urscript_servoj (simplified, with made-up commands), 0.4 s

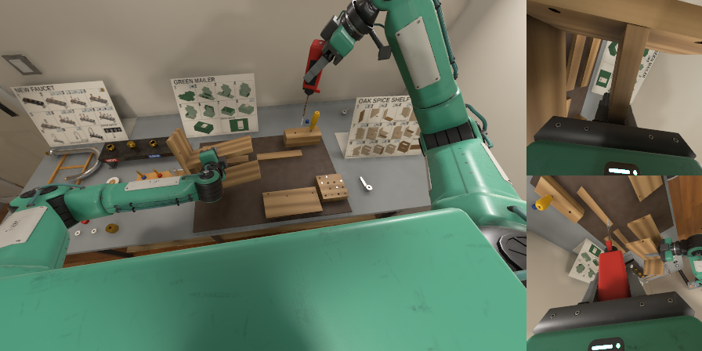R joints 65 43 -33 108 86 -101 -6, 596 -215 498, 26 45 -86, -87 50 0, 42. L joints 56 37 -92 123 -12 -87 13, 572 105 236, 92 0 -40, 39 18 90, 18. Torso joints 845. Base. Head -9 58. Camera 126 -11 761, 52 -8 -85, -15 -99 0
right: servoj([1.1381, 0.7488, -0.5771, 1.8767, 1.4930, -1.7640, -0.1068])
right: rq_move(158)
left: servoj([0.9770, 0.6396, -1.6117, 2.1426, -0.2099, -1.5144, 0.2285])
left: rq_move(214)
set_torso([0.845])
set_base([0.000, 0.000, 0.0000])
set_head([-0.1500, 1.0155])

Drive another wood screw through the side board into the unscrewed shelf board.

right: servoj([1.1361, 0.7509, -0.5752, 1.8800, 1.4940, -1.7631, -0.1065])
right: rq_move(182)
left: servoj([1.0849, 0.6018, -1.7397, 2.1486, -0.1876, -1.5726, -0.0733])
left: rq_move(255)
set_base([0.000, 0.000, 0.0003])
